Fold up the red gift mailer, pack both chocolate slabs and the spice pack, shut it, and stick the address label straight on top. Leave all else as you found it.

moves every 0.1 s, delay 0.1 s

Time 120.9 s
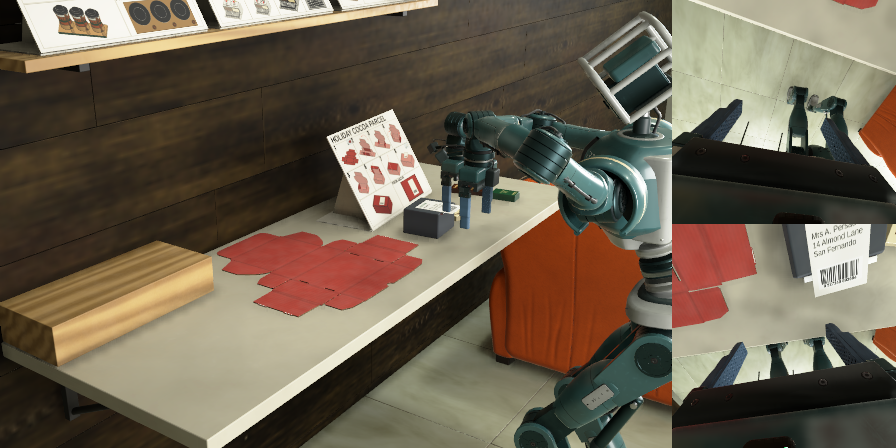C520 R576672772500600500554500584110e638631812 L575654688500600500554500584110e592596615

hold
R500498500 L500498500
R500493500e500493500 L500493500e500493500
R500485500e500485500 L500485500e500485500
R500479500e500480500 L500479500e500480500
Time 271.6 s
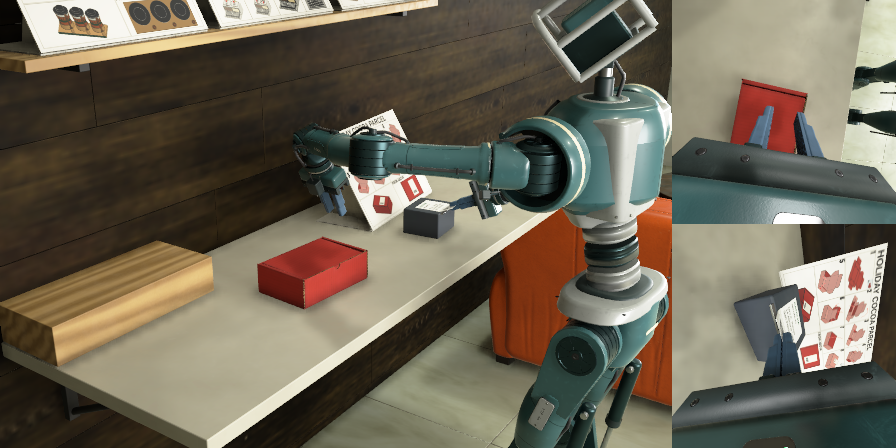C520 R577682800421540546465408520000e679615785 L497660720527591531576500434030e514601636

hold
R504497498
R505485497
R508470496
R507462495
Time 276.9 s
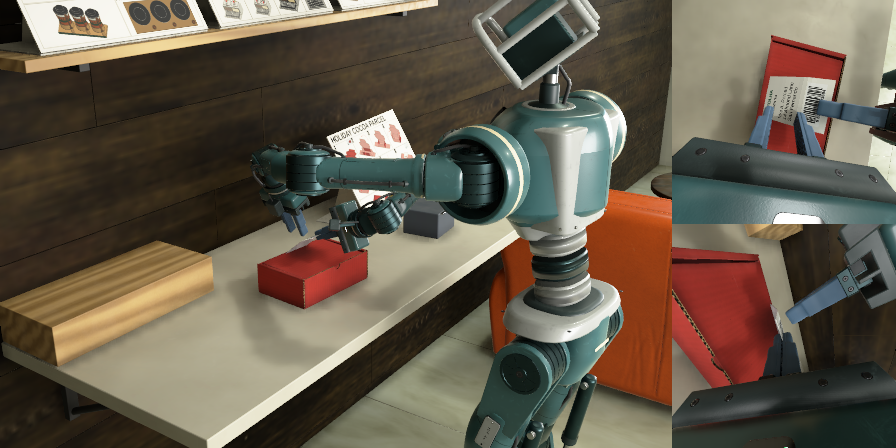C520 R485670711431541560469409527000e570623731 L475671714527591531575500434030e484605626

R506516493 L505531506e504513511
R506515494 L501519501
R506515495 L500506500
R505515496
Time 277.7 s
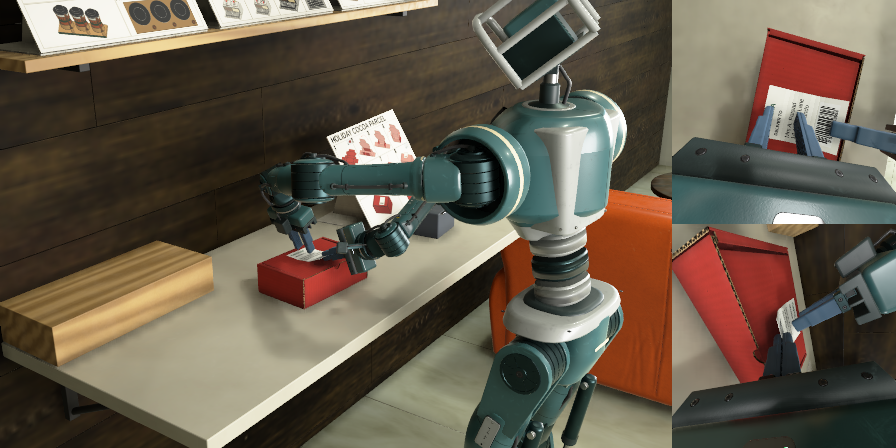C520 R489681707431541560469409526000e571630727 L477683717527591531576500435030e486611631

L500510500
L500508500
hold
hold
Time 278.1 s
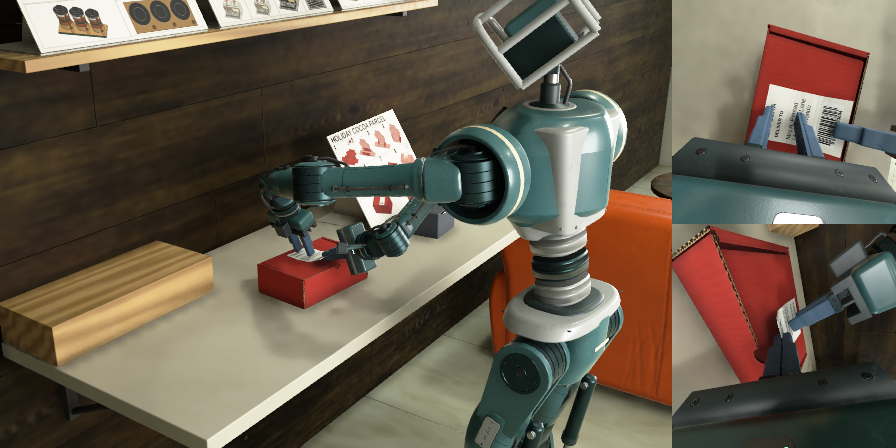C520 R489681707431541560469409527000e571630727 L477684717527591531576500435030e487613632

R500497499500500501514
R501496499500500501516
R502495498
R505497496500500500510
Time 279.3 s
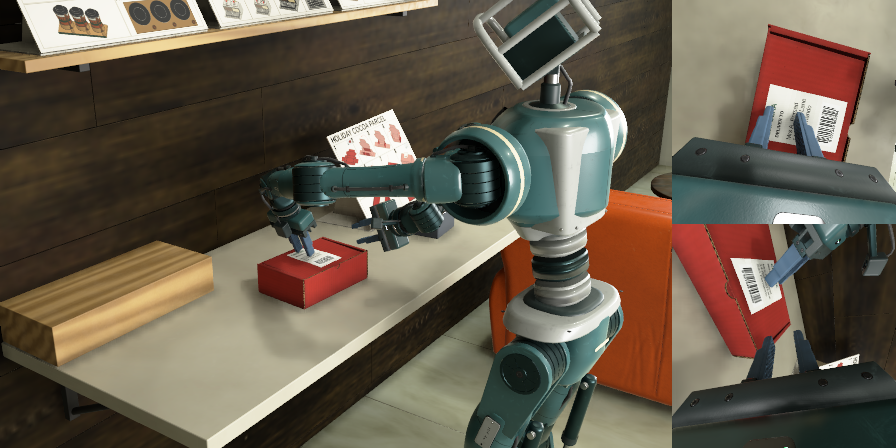C520 R509670717431541560469409526027e580623744 L477684717527591532576500435029e486613632

R530485540e536479533 L504497496
R528486536e536481528 L509488492
R517491522 L516487487
R506496507500501501503 L521495482
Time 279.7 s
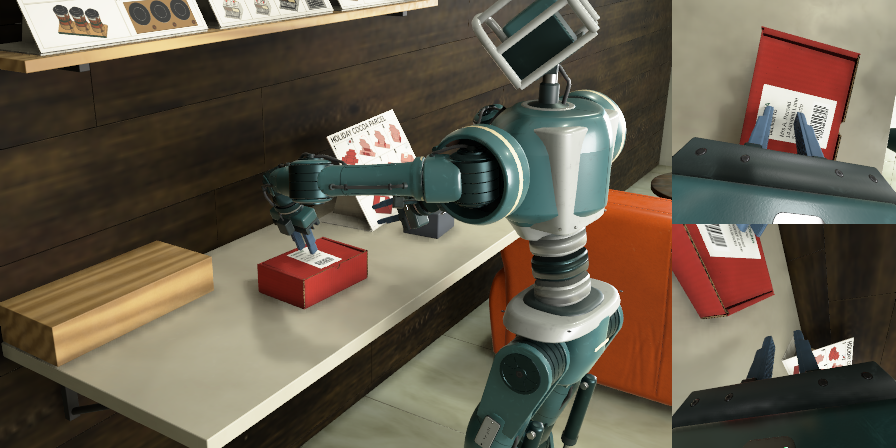C520 R522663733431541560469409527027e596615759 L480681715527591531576500435030e485611629

L519503482
R499501500 L515508486e497497486
L509512493e499500497
L503514498
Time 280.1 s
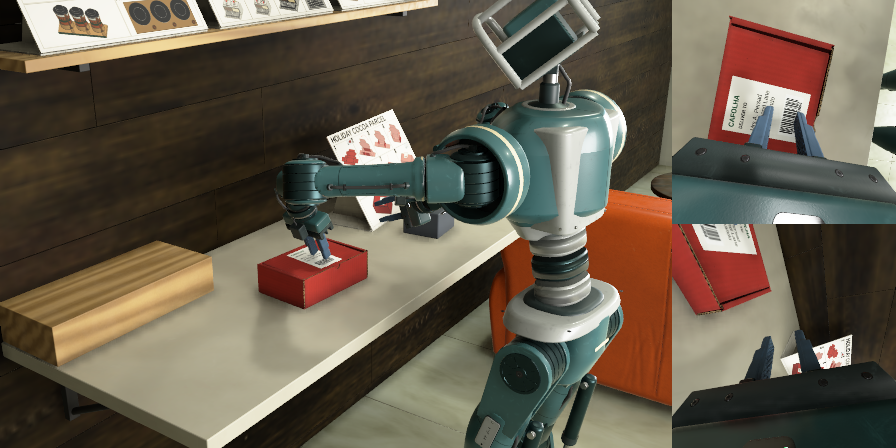C520 R522663734431540560470409527030e598614760 L488683708527591531576500435030e483609620

L500510500
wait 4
R499501501
hold
R499501501
R499501501
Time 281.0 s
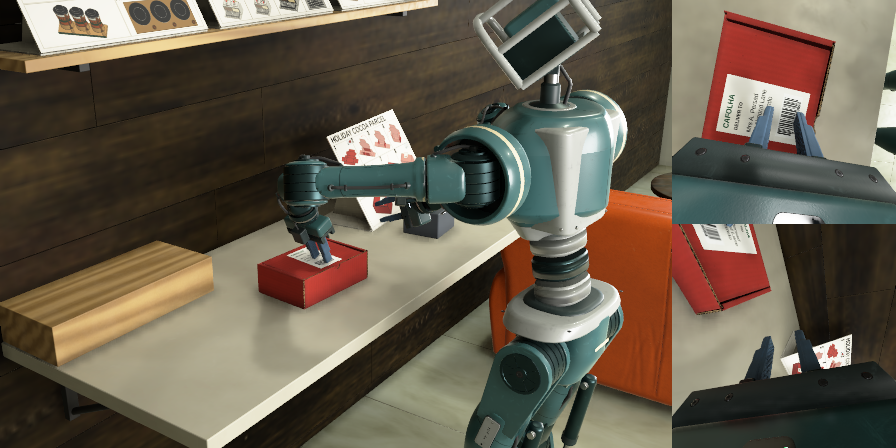C520 R523663734431540560470408527030e598614760 L488685708527591532576501435029e483609620

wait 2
L498485499
L494464497499500500507
L483455494500500500500
L472463488500501500510
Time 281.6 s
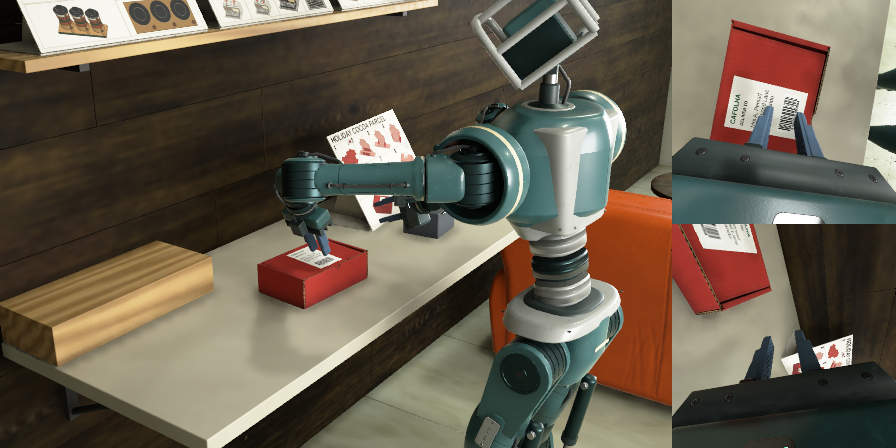C520 R522664734431541560470409527030e598614760 L486677707526591531576500435033e482606618

L464468485e499487490
L461471484500500499507e499488494
L461471484e500491495
L463473485e500491500
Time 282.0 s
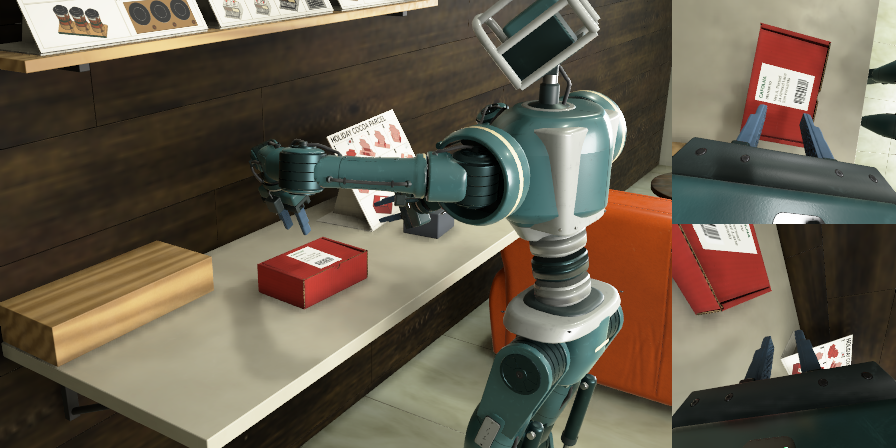C520 R522663734431540560470409527030e598614760 L472662701527591531575500434050e482600614

L477484491e500496502
Le500498502
hold
hold
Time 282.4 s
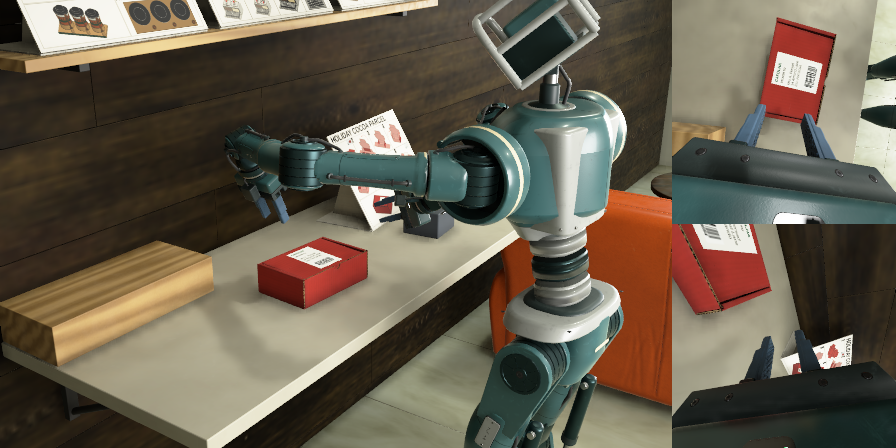C520 R522663734431540560470409527030e598614760 L462655697528591531575500434050e482598614

hold
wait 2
L500501500
hold
hold
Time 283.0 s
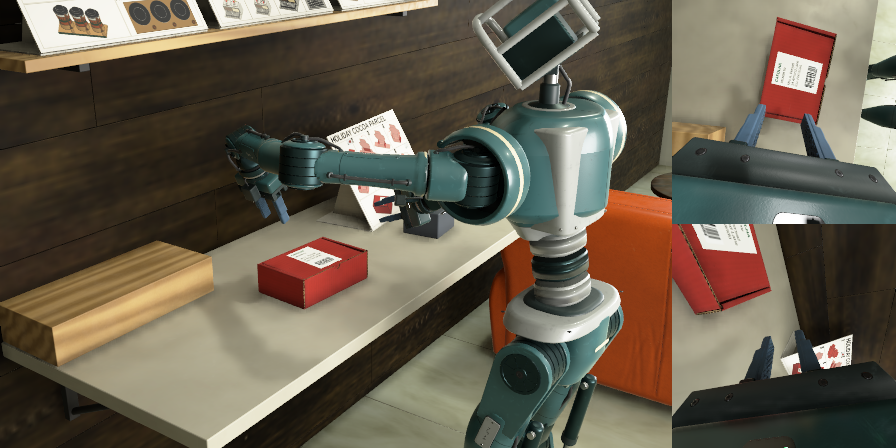C520 R522663734431540560470409527030e598614760 L462655697527591531575500434050e482598614

hold
hold
hold
hold
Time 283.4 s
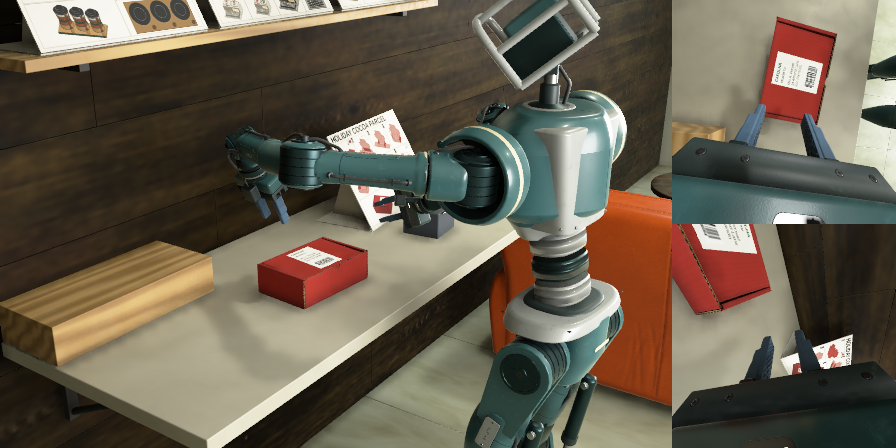C520 R522663734431540560470409527030e598614760 L462655697527591531575500434050e482598614

hold
hold
hold
hold
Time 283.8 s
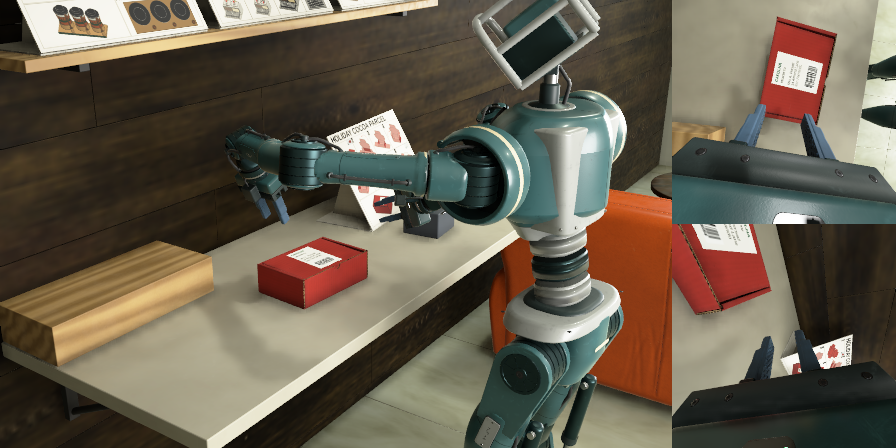C520 R522663734431540560470409527030e598614760 L462655697527591531575500434050e482598614

done
